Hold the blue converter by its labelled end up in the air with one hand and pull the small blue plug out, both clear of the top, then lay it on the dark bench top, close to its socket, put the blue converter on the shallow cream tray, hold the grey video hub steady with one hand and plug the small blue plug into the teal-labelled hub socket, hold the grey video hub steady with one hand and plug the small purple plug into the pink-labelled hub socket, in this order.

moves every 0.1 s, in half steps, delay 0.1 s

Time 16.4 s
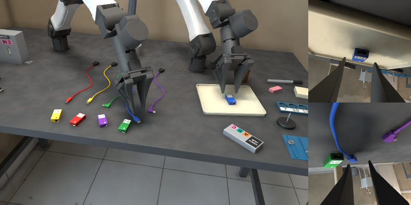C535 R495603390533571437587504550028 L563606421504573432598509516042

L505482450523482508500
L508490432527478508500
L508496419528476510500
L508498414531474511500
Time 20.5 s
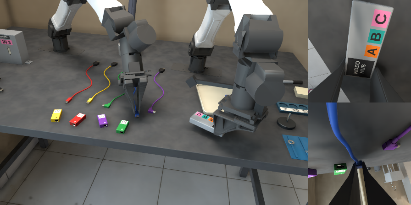C535 R493605394512570430598503520010 L541606376504600501554497584040

R493504540503540501500 L383498542500474496500
R495506539502540499500 L387498540501474497500
R494510537500540500500 L389498540501474497500
R494512537500540500500 L390504537500474496500
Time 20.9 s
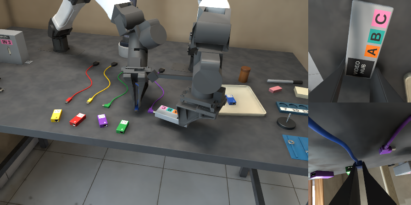C535 R492606400497571430600503498010 L522606383505600502541496591040

R493510535500536500500 L395512535500476496500
R493510531500532500500 L409524531500478496500
R495508524500526500500 L426530526500482496500
R497506514500516500500 L453530517501488497500
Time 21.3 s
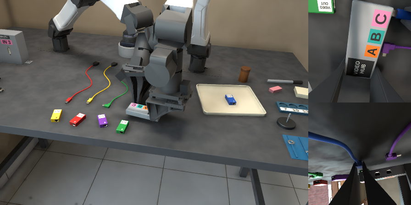C535 R492608407482571432597503476010 L504609390507600503527495596040

L474526511
L491516504
L496508502500498500510
L500506500499498498507
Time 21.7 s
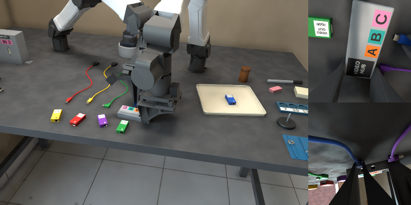C535 R492608408479571433596502472010 L499612392507600504524494597040

hold
hold
L501506497500498500500
L500502496501498508500
L498500494502498516500
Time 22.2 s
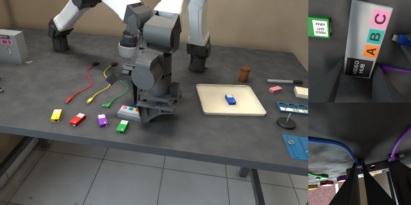C535 R492608408479571433596502472010 L499612392507600505524494597047

L493500499506500526500
L489500500509498533500
L487500499511498537500
L485498500510498539500
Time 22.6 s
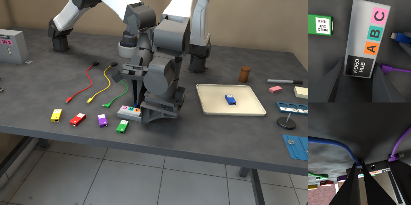C535 R492608408479571433596502472010 L498612392491599510523492597047

L485498500508498536500
L485500500508500529500
L489500500505500517460
L492500501502502510460
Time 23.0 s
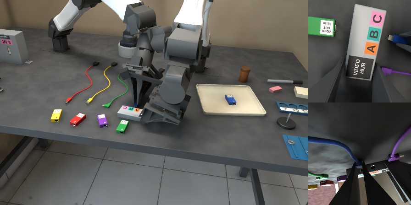C535 R492608408479571433596502472010 L497612392472595516523491597045

L494502500500502504460
L496502502501500502490
L503510501499500498490
L515520500498502490490
L528532499499502481500
L539542499497504473500
L543544499496504469500
L545544499
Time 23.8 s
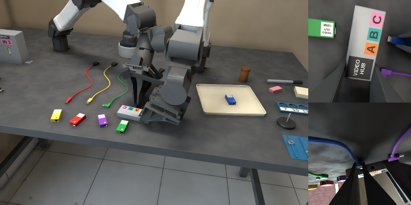C535 R492608408479571433596502472010 L497612392473595516524491597040

hold
hold
R492500490499496509500 L542542498
R488498481499490513500
R490498480499490513500
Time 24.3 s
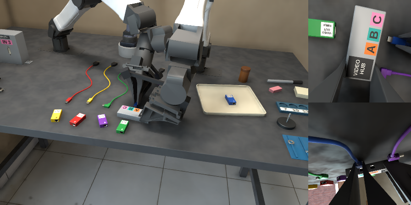C535 R491608407478571433596505474010 L497612392473595515523491597040

R492500482500494506500
R496500486
R495500489498500501500 L544542501499506470500
R491492478490506502500 L547540524507512469500
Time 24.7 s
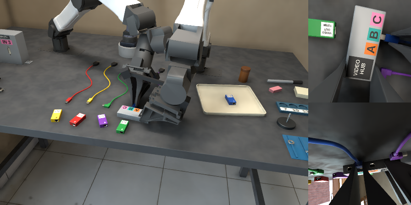C535 R490608405478570432597509477010 L497612392473595515523491597040

R485480465482510503500 L550538547515516468500
R485478463481510501500 L551538550515518468500
hold
hold
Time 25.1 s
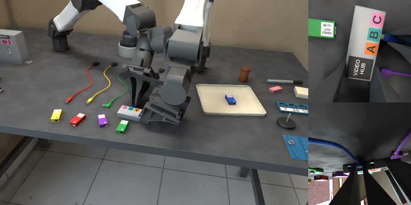C535 R489607404477569432597509476010 L497613393473595517524489596040

R483474455476512504500 L557532563520522466500
R477466440469514504500 L562530582527526465500
R471458430463518505500 L567526600535530464500
R466450419457522505500 L575520618543536463500
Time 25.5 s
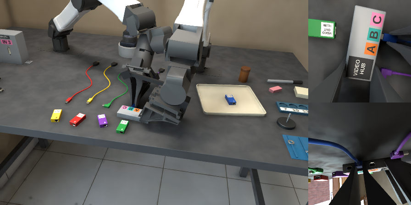C535 R488607403476569431597509476010 L497613394474595517524489596040

R462440408450526505500 L580514636549540462500
R457430401445528508500 L584510651556544462500
R458430405444528506500 L583508654557544461500
hold
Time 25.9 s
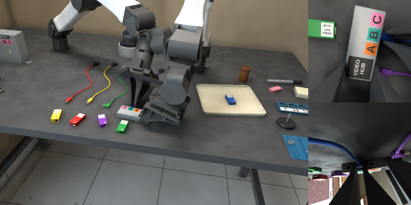C535 R487607401475568431596510475010 L497613394474595518525489596040

R461430406
hold
R462432409446526505500 L583508648556542462500
R474444426456520503500 L575512623546536464500
R487458447468514500500 L564518597534528467500
R496474469481508497500 L557524569524522469500
R505488491494504496500 L549528545514514470500
R513504516507498495500 L544530517506508472500
R518514538516492496500 L537532491496500474500
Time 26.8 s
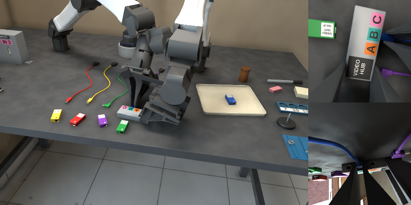C535 R489607402477569432597509477010 L497613393473595517525490596040

R516516539516492498500 L529532466486494478500
R509516533 L523530447479488481500
L523530445479488481500
R509514531514494498500 L523530445
hold
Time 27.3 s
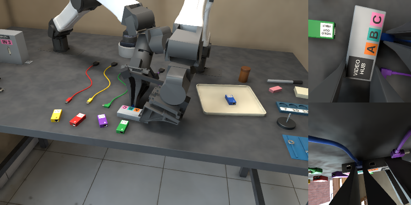C535 R490608404479571432597508478010 L497612392473595515524492597040

hold
R505510522511496500500 L513522462484492487500
R502504510506498500500 L504512479491496493500
R498500501502500499500 L497502493496498500500
R495496493497502499510 L491494504502500504500
R495496493497502499500 L492494506502500504500
hold
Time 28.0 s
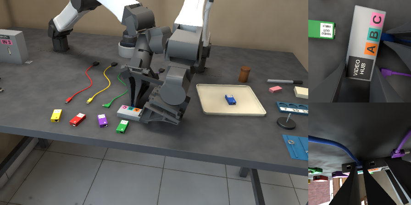C535 R489607403478570432597508477019 L496611393471594516525491596040

hold
R503494501
R505486513
R506474526499500498500
R509468531498500490500
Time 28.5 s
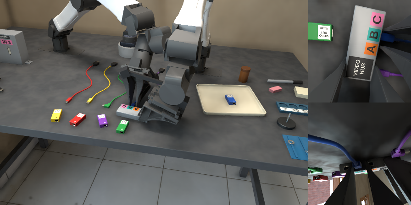C535 R490607404478570432597508477020 L496611393471594517525491596040

R506466530497500482500 L496498500499500503510
R501468523497500471500 L496498500499500503508
R495472515494500466500 L497494499
R493476514493500462500 L499484498500500500500
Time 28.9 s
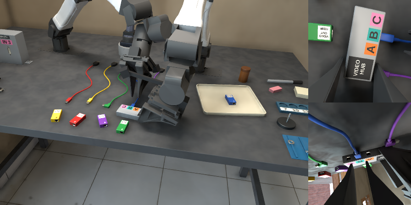C535 R490601409485570430597498477020 L496611393471594516525491596048

R491478510492500460500 L502472499497502499500
R490478513493500457500 L503466501492510497500
R493478514493500457500 L505466507489518494500
R493478514493500457500 L506476508484526492500
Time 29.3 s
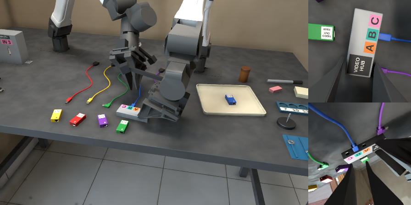C535 R489597411504567426593470478020 L496607393472595515528493596048

R493478514491500458500 L508484510479532491500
R493480514491500458500 L508492510476536490500
R493480514491500458500 L509496511476536488490
R493478514491498458500 L507498512478536488500
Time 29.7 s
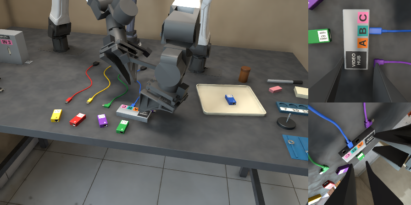C535 R487593414521559422581445480020 L497604395480598507547503588048

R491476515491498458500 L507498512478538488500
R491476515493498457500 L507498512476538488500
R491476515493500457500 L508498514476538488500
R491476515491500458500 L507498512478538488500
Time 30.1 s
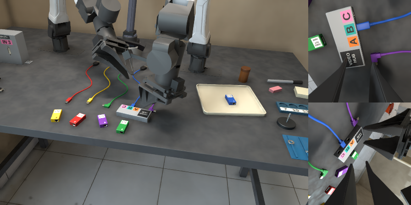C535 R485589417536547419564425485020 L498604397487599496567511574038

R491476515491500458500 L507500512478538488500
R491476515491498458500 L509500511476538488500
R491476515493498457500 L509500511476538490500
R491478515493500457500 L506500510476538490500
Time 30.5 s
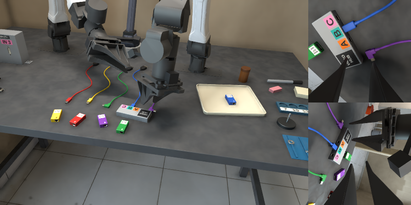C535 R484586419546532417543410490020 L500604400491598484583516554038

R491480515493500457500 L506500510476538488500
R491480515491500458500 L507500512476538488500
R492480516492498460500 L507500512478538488500
R491482515493498466500 L507502512478538488500
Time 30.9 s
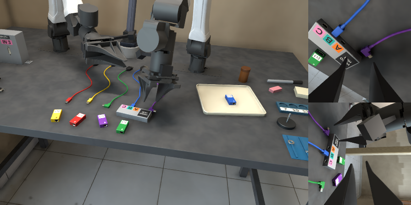C535 R482582422552514416519402495020 L501604402492596472594516530038

R492486512496498474500 L506502510476538488500
R496490506498500484500 L506502510476538488500
L506502510476538488500
L506502510478536488500
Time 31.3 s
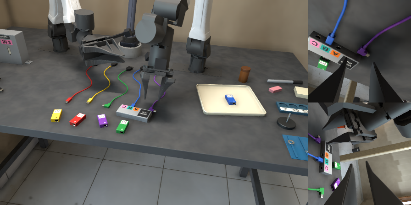C535 R481580424554505416505400498020 L502605404490592462599513507038

R498500501 L506500510478534490500
L506500508481530491500
L505500507484526492500
hold
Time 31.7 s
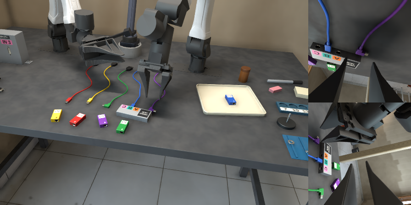C535 R481580424554504416504400498020 L503605406486586452598506482038

hold
L502498499497502499500
hold
hold
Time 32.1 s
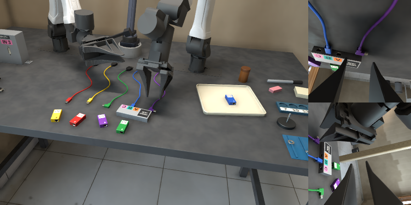C535 R481580424554504416504400498020 L503605407485585450597504477038

L500506489500500500500
L499516481
L495524472500500500500
L495526467
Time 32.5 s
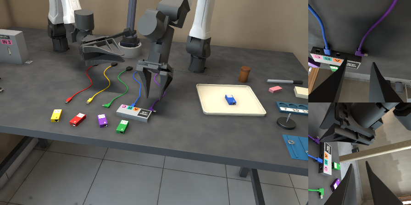C535 R481580424554504416504400498020 L503607405485586450597504478038

L496526469
L496524476498500501500
L496520486
L497516493500500500500
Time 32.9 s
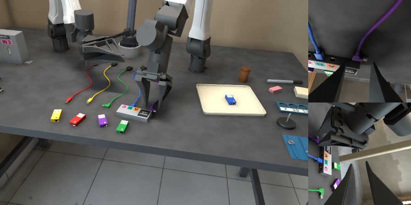C535 R481580424554504416504400498020 L503612400486585450598504479038

L498512496
L499506498
L499504498500500500483
hold
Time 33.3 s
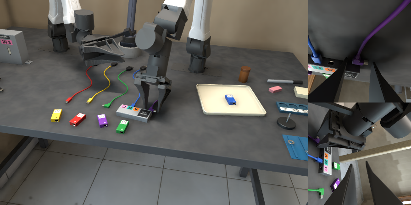C535 R481580424554504416504400498020 L503613400486586450598504479037

hold
L497504499501502502497
L497502499
L499490503501500502500
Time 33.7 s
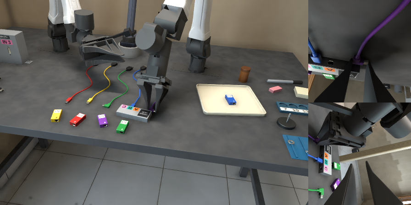C535 R481580424554504416504400498020 L503613399486585450598504479022

L499476503502498504500
L497464503505498513500
L494462502507496521500
L493466503509496531500
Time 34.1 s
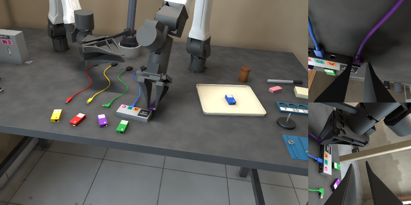C535 R481580424554504416504400498020 L502609399482585451598509480022

L490470502509494537500
L490474502511494543500
L491478504511494543500
L491476504512494545500
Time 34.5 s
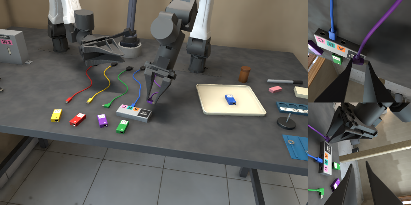C535 R481580424554504416504400498020 L501604400464582456593532484022

L491474504512494545500
L490476502512494545500
L492476501511494543500
L492476501512494545500
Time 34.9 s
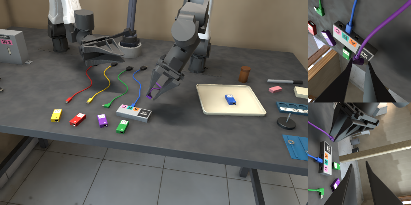C535 R481580424554504416504400498020 L500600401445574461582557492022

L492476501512494545500
L492476501512494545500
L494476500511494543500
L494476502511496543500
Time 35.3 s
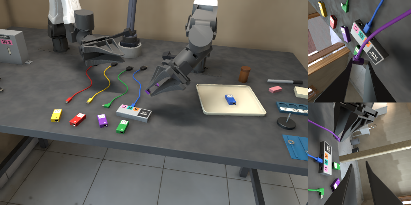C535 R481580424554504416504400498020 L498595401428559464563577500022

L494476502512496545500
L496476502512496545500
R506498498499500498497 L496476500511494543500
R530500483 L496476500511494543500
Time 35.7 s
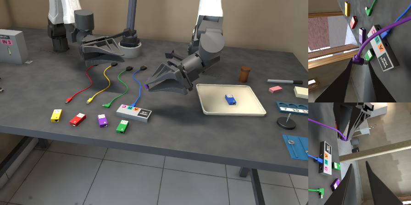C535 R481580424554504416504400498020 L498592401416543465543590508022

R558502467502500499500 L497476499511494543500
R576504458502500499500 L497478499511496543500
R574506459 L498480501512496538500
R551504470 L499482503509498533500
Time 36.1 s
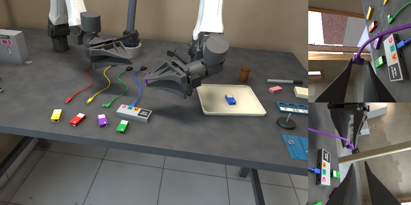C535 R489580419554504416504400498017 L497588400409522464517597517022

R524504486 L499484503507498527500
L499490503505500517500
R501504497
hold
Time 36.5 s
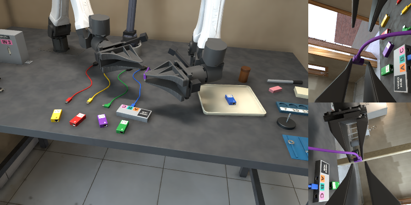C535 R496580415554503416503400498017 L497585400407508463500597523022

hold
R501506487
R503508475503500501500
R507508469
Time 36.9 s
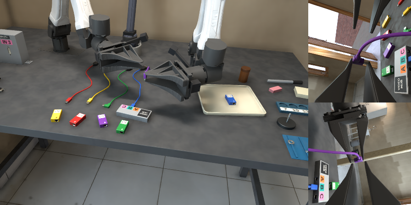C535 R496580414554503416503400498017 L497585400407508463499597523022

R510508466504500500500
R513506469
R513506473
R511506480503498501500
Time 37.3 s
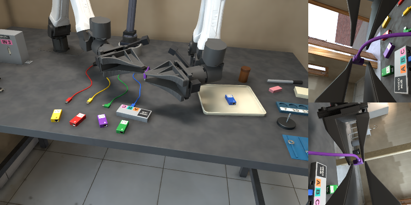C535 R497581408554505416504400497017 L497585400407508463499597523022

R510506487
R506504493
hold
hold
